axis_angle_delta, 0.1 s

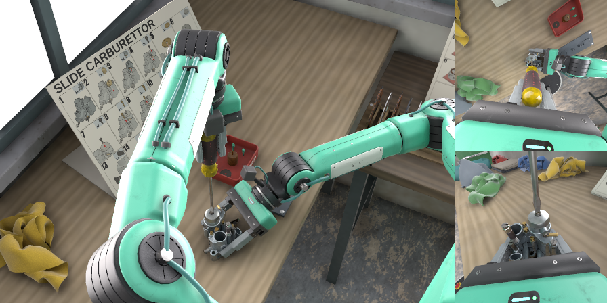R 558 -61 20, 34 81 -47, 92 -39 0, 75. L 572 -68 281, -9 5 -99, -53 -85 0, 31. Base. Camera 139 433 1053, 40 -51 -76, -79 -61 -1

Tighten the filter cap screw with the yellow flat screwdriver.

right position: 0.0 0.0 -0.1; rotation: -0.56 -0.83 0.03 0.8; gripper: 6.5
left position: 0.0 0.3 -0.1; rotation: 0.77 0.31 -0.56 0.3; gripper: 0.0
base: 0.0 0.0 0.0
